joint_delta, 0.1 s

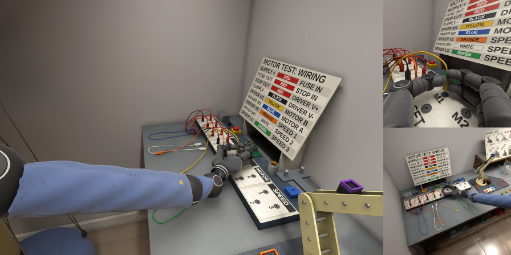R joints 33 36 -61 58 14 30 141, 990 -275 75, 80 59 -2, 59 -80 6, 0, tips 0 -13 159, 15 7 160, -15 12 161. Torso joints 934. Base. Camera 543 -840 538, 34 81 -47, 92 -39 0

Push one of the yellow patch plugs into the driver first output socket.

R499497500495500502499499t500517488i500488492m500485492 B500500500
